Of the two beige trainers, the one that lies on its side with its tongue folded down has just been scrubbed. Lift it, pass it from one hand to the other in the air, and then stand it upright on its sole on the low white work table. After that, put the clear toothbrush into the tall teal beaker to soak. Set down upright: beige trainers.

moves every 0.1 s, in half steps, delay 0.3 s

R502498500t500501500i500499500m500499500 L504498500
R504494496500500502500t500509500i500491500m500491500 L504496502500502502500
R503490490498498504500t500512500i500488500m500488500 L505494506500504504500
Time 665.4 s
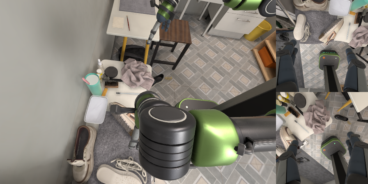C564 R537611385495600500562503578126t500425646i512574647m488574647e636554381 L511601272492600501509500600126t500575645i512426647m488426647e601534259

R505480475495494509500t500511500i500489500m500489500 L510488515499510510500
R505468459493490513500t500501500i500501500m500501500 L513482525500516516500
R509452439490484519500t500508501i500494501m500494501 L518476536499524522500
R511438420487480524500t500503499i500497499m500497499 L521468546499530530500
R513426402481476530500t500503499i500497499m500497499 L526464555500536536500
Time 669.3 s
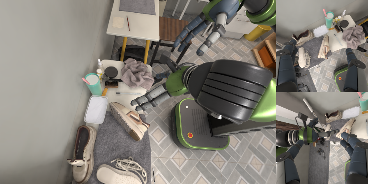C564 R542561315449563441492564576100t500441646i512558647m488558647e652563370 L519589295447583517554518582126t500575645i512426647m488426647e625555265

R502566500e500558500 L502566500e498556500
R502562500e498556500 L502560500e498556500
R502558500e498556500 L502556500e498556500
R502556500e498556500 L502556500e498556500
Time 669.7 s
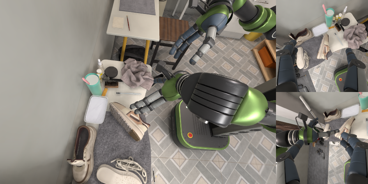C564 R542570315449563441492564576100t500441646i512558647m488558647e652571370 L519598295447583517554518582126t500575645i512426647m488426647e625563266

R502554500e496556500 L502554500e496556500
R502554500e496556500 L502554500e496556500
R502552500e496556500 L502552500e496556500
R504556500e498556500 L502554500e496556500
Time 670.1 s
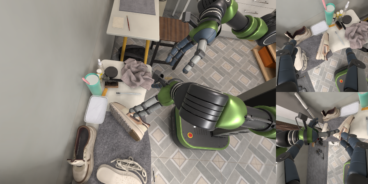C564 R542581315449563441492564576100t500441646i512558647m488558647e652580370 L519609295447583517554518582126t500575645i512426647m488426647e625572265

R504554500e498556500 L502554500e496556500
R504558502e498556500 L502556500e498556500
R502556502e496556500 L502556500e498556500
R502554502e496556500 L502554500e496556500
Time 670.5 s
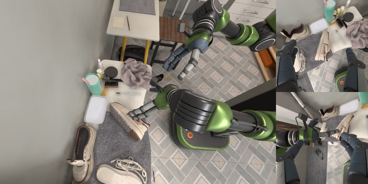C564 R542590315449563441492564576100t500441646i512558647m488558647e652589370 L519618295447583517554518582126t500575645i512426647m488426647e625581265

R502556500e496556500 L502556502e498556500
R502554500e496556500 L502554502e496556500
R502556500e496556500 L502556502e498556500
R502556500e496556500 L502556500e498556500
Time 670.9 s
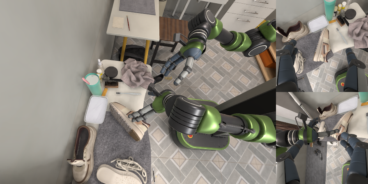C564 R542599315449563441492564576100t500441646i512558647m488558647e652599370 L519627295447583517554518582126t500575645i512426647m488426647e625590265

R502554500e496556500 L502554500e498556500
R502554500e496556500 L502554500e496556500
R502556500e496556500 L502556500e498556500
R502556500e496556500 L502554500e498556500
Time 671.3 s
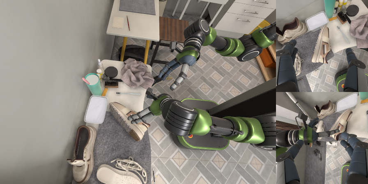C564 R542608315449563441492564576100t500441646i512558647m488558647e652608370 L519636295447583517554518582126t500575645i512426647m488426647e625600266

R502556500e498556500 L502556500e498556500
R502554502e496556500 L502554500e498556500
R502554502e496556500 L502554500e498556500
R502554502e496556500 L502554500e496556500
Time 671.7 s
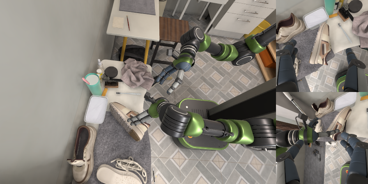C564 R542616315449563441491564576100t500441646i512558647m488558647e652617370 L519644295447583517554518582126t500575645i512426647m488426647e625609266

R502554500e496556500 L502554500e496556500
R502552500e496556500 L502550500e496556500
R502544500e494556499 L502544500e496554500
R502534500e494544499 L502534500e496544500
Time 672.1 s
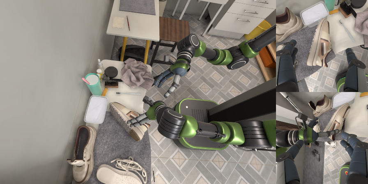C564 R542626315449563441492564576100t500441646i512558647m488558647e652626370 L519654295447583517554518582126t500575645i512426647m488426647e625618265

R502522500e494530501 L502522502e496530500
hold
hold
hold
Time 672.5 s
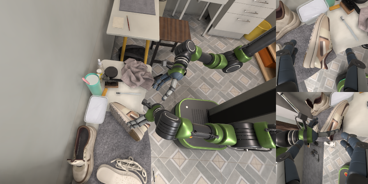C564 R542634315449563441492564576100t500441646i512558647m488558647e652634370 L520661295447583517554518582126t500575645i512426647m488426647e625626265

L500502500
L496508500
L488516499500498500500
L478532500
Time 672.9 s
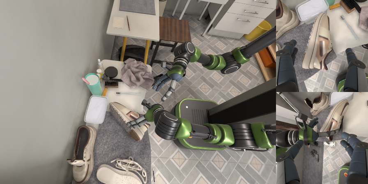C564 R542635315449563441491564576100t500441646i512558647m488558647e652636370 L520663295447583517554518582126t500575645i512426647m488426647e625628266

L468544502500496500500
L460556505500494500500
L458560505
L458560507500496500500
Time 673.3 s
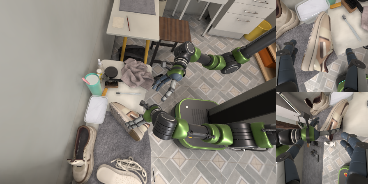C564 R542635315449563441492564576100t500441646i512558647m488558647e652636370 L517666295447583516553518583126t500575645i512426647m488426647e623628266

L463558508
L467554510
L469550510
L477540507
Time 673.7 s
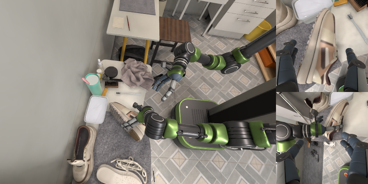C564 R542635315449563441492564576100t500441646i512558647m488558647e652636370 L510676296447584515551517584126t500575645i512426647m488426647e618624266

L483528506
hold
L498506502
hold
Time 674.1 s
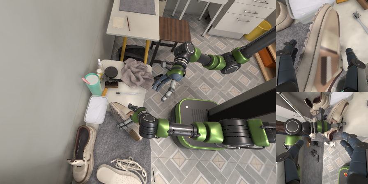C564 R542635315449563441492564576100t500441646i512558647m488558647e652636370 L505684297447584515551517584126t500575645i512426647m488426647e612620267

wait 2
Lt500491500i500509500m500509500
Lt500488500i500512500m500512500
Lt500489500i500511500m500511500
Lt500489499i500511499m500511499
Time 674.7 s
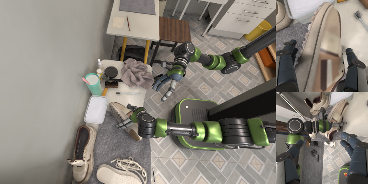C564 R542635315449563441492564576100t500441646i512558647m488558647e652636370 L504685298447584515551517584126t500575645i512426647m488426647e610618267

Lt500489500i500511500m500511500
Lt500489500i500511500m500511500
Lt500501500i500512500m500512500
Li500512500m500512500
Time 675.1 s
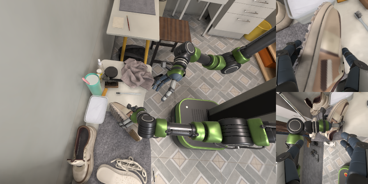C564 R542635315449563441492564576100t500441646i512558647m488558647e652636370 L504685298447584515551517584104t500562646i512440647m488440647e610618267

Lt500493500i500502500m500503500
Lt500478500i500506501m500507501
Lt500468498i500512500m500514500
Lt500471497i500518498m500521499
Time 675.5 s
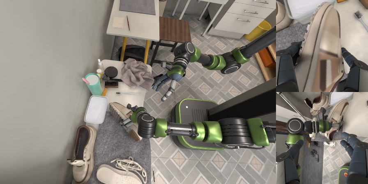C564 R542635315449563441492564576100t500441646i512558647m488558647e652636370 L504685298447584515551517584089t500557645i512452647m488450647e610618267

Lt500472497i500523497m500526498
Lm500527498
hold
hold
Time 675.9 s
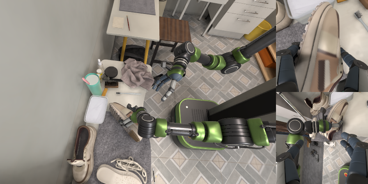C564 R542635315449563441492564576100t500441646i512558647m488558647e652636370 L504685298447584515551517584082t500550645i512454647m488448646e610618267

L502490500
L502480500
L502460500
L500442500502498500500
L502426498506496497500
L502418496511490495500
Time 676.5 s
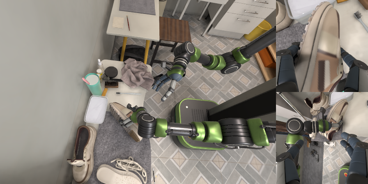C564 R542635315449563441492564576100t500441646i512558647m488558647e652636370 L504684298447584515551517584081t500550645i512454647m488449646e610619267

L503422494521482492500
L503430492531476488500
L503446490541468485500
L503456488546462483500
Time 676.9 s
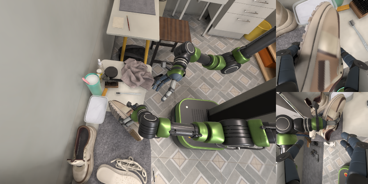C564 R542635315449563441492564576100t500441646i512558647m488558647e652636370 L504673297448584517549513586081t500550645i512454647m488449646e611620267

L502464486550458480500
L502466486552458480500
L502468486554458480500
L502468486554458480500
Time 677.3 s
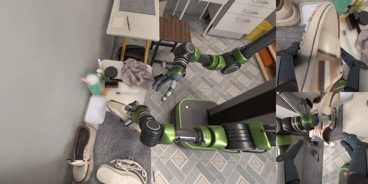C564 R542635315449563441492564576100t500441646i512558647m488558647e652636370 L504665296451583526533490594081t500550645i512454647m488449646e613621264

L504468485554456480500
L504470485554456478500
L504468485552456480500
L504470485550458480500
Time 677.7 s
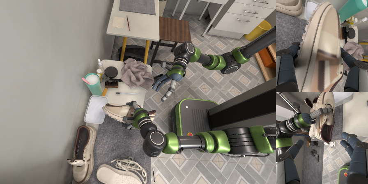C564 R542635315449563441492564576100t500441646i512558647m488558647e652636370 L505661294453580537511463592081t500550645i512454647m488449646e616623260

L505472489546464483500
L505478491539468486500
L503482494529476489500
L504488496519484492500
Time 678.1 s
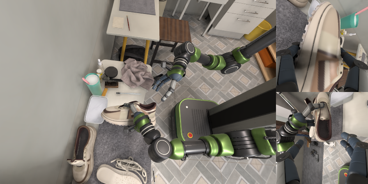C564 R542635315449563441492564576100t500441646i512558647m488558647e652636370 L505656292451573548484439577081t500550645i512454647m488449646e621626259

L502490496512490497500
hold
hold
hold
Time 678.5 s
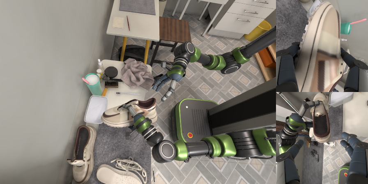C564 R542635315449563441492564576100t500441646i512558647m488558647e652636370 L505653291449567554468427561081t500550645i512454647m488449646e625629258

hold
R496504496
R489512489
R477524478 L502496502500500498500
R466534468
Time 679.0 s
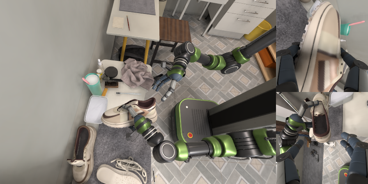C564 R542635315449563441492564576100t500441646i512558647m488558647e652636370 L505653291448566554467426559081t500550645i512454647m488449646e626629258

R459540460
R457544459500498502500
R459544458
R463542460
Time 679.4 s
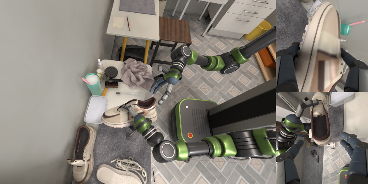C564 R538639311449563441491564576100t500441646i512558647m488558647e649636369 L505653291448566554467426559081t500550645i512454647m488449646e626629258

R467540461
R472536465
R479528472
R486520479
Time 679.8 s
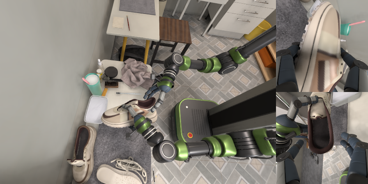C564 R532646305449563441490564576100t500441646i512558647m488558647e643634367 L505653291448566554467426559081t500550645i512454647m488449646e626629258

R491512489
hold
hold
hold
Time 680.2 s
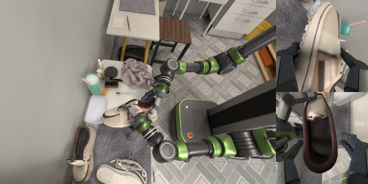C564 R528651300449563441490564576100t500441646i512558647m488558647e639632365 L505653291448566554467426559081t500550645i512454647m488449646e626629258

hold
Rt500508500i500492500m500492500
Rt500511500i500488500m500488500
Rt500511500i500488500m500488500
Rt500511500i500488500m500488500
Rt500511500i500488500m500488500
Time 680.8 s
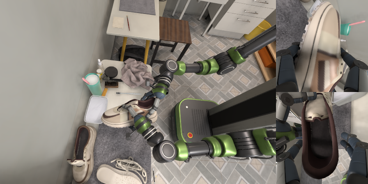C564 R527652300449563441490564576100t500441646i512558647m488558647e639631365 L505653291448566554467426559081t500550645i512454647m488449646e626629258

Rt500498500i500488500m500488500
Rt500506500i500496500m500497500
Rt500518498i500490499m500491499
Rt500531495i500484498m500486498
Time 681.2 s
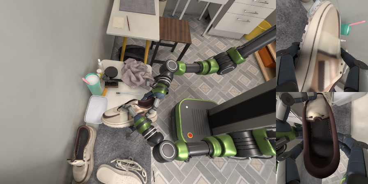C564 R527652300449563441490564576072t500453646i512543647m488542647e639631365 L505653291448566554467426559081t500550645i512454647m488449646e626629258

Ri500482497m500483497
Rt500530494i500477496m500479496
Rm500478496
hold
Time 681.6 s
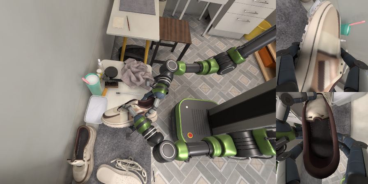C564 R527652300449563441491564576070t500454646i512542647m488541647e639631365 L505653291448566554467426559081t500550645i512454647m488449646e626629258

hold
L502498500500502500500t500486499i500511499m500513500
Lt500501500i500500501m500500501
Lt500501500i500499500m500499500
Lt500502500i500498500m500498500
Lt500503500i500497500m500497500
Lt500508500i500491500m500493500
Lt500516500i500481499m500487500
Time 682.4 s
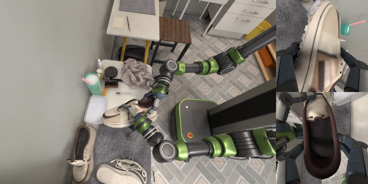C564 R527652300449563441491564576069t500456645i512542647m488541647e639631365 L505653291448566554467426559085t500552645i512452647m488447646e626629258

Lt500520500i500477499m500479499
Lt500515500m500482498
Li500492500m500487498
hold
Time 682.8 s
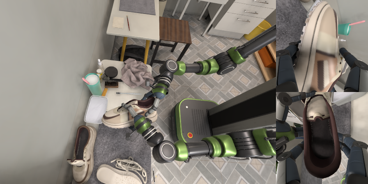C564 R527652300449563441491564576069t500456645i512542647m488542647e639632365 L505653291448566554467426559102t500560645i512443647m488438646e626629258

Lm500500501
Lm500504502
Rt500527495i500475496 Lm500506503
R504496500 Lm500506502
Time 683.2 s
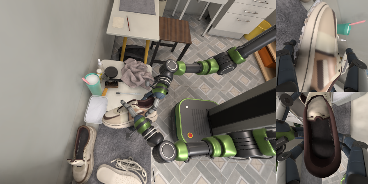C564 R527652300449563441491564576069t500456645i512543647m488542646e639631365 L505653291449566554467426559126t500575645i512425646m488416643e626629258

Lm500506502
L504496500m500505501
L508492497m500504501
L515482488m500504501
L526468477
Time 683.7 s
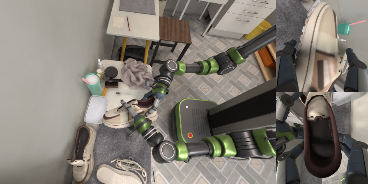C564 R527652300449563441491564576069t500456645i512543647m488542646e639632365 L505653291449566554467426559126t500575645i512426647m488423646e626629258

L536450464
L545434451498500502500m500501500
L549420436496500502500m500499500
R500500504502498504500 L546406428493500505500
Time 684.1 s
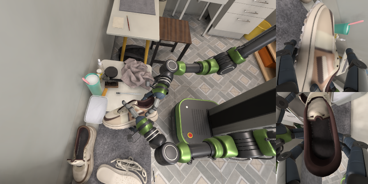C564 R527652300449563441491564576069t500456645i512543647m488542646e639632365 L507650288449566554467426559126t500575645i512426647m488427647e627630258

R497508506507492505500 L543396419489500507500
R493518511515484510500 L536386413485502512500
R488528517524474515500 L532380410481502514500
R482538522533466520500 L530376408481502514500
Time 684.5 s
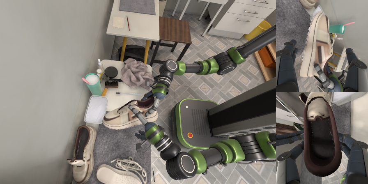C564 R527652300449563441490563577069t500456645i512543647m488542646e638631365 L514638278447567553468427561126t500575645i512426647m488426647e632632256

R479546527539462524500 L528374406479502514500
R479550527541458526500 L528374406479502514500
R479550527543456525500 L528380410479502514500
R479550529543456525500 L527388418481502512500
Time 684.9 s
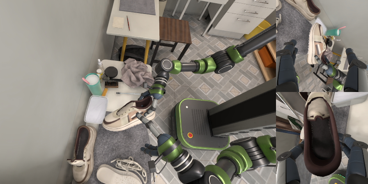C564 R525658302452567443474551582069t500456645i512543647m488542646e633629365 L519619264443567547474431568126t500575645i512426647m488426647e631631251

R479550529543458523500 L523408433485500510500
R481552526541460524500 L517430452489500507500
R483550524536464520500 L511456471
R488550519530470515500 L506476485
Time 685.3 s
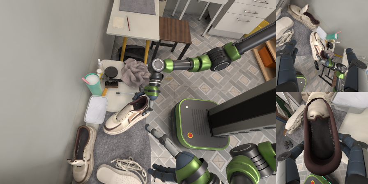C564 R521667306455574449449526582069t500456645i512543647m488542646e624623364 L523601249438567540480437575126t500575645i512426647m488426647e625626243

R491546513523478509500
R497546508517488504500
R498542504510494501500
R500538504506498497500
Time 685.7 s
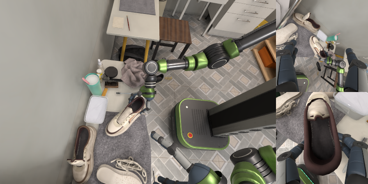C564 R518676310457579456433504574069t500456645i512543647m488542646e615617362 L524594244436567538481439577126t500575645i512426647m488426647e622623239

R502530502
R502520502502500498500
R504514502
L502498502
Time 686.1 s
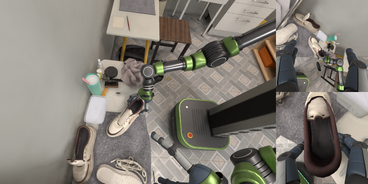C564 R517683311459581459429500571069t500456645i512543647m488542646e610612361 L524593244436567538481439577126t500575645i512426647m488426647e622623239

hold
hold
hold
hold
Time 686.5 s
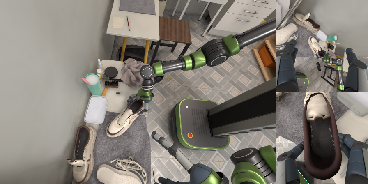C564 R517684311459582459429500571069t500456645i512543647m488542646e608609361 L525593244436567538481439577126t500575645i512426647m488426647e622623239

hold
Rt500514499i500487499m500488499
Rt500499500i500500501m500499500
Rt500499500i500501500m500502500
Rt500498500i500503500m500503500
Rt500497500i500503500m500504500
Rt500492500i500507500m500508500
Rt500491500i500510499m500512500
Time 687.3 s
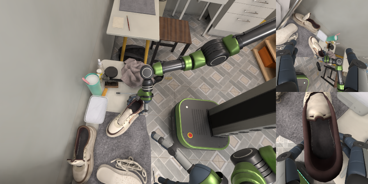C564 R517685311459582459429500571073t500455645i512545647m488544646e608609361 L524594244436567538481439577126t500575645i512426647m488426647e622623239

Rt500493501i500508500m500512500
Ri500503500m500506500
Rm500499500
R502496502i500498500
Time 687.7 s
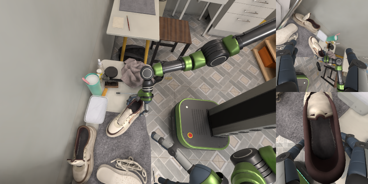C564 R518686310459582460429500571089t500447645i512554647m488553647e608610360 L524593244436567538481439577126t500575645i512426647m488426647e622623239

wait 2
R504494504
R509484507
R518470516
R525448525
R532426537500502500500
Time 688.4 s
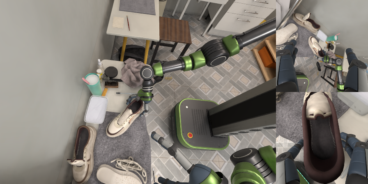C564 R517685311459582460430500571093t500444646i512554647m488554646e608610360 L524593244436567538481439577126t500575645i512426647m488426647e622623239

R527408543504504500500
R515394545506506499500
R493384543510508501500
R471376544514512500500
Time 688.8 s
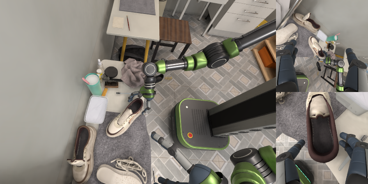C564 R520679314459582460430500571093t500444646i512554647m488554646e615616363 L524593244436567538481439577126t500575645i512426647m488426647e622623239

R451376544518516500500
R435378546520520502500
R425388549522522501500
R416400554525526503500
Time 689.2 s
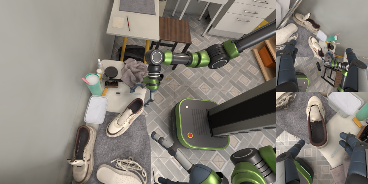C564 R521664320458583464432497573093t500444646i512554647m488554646e618619365 L524593244436567538481439577126t500575645i512426647m488426647e622623239

R412418556525528503500
R410438557525530503500
R421460551521528504500
R438478541517522504500
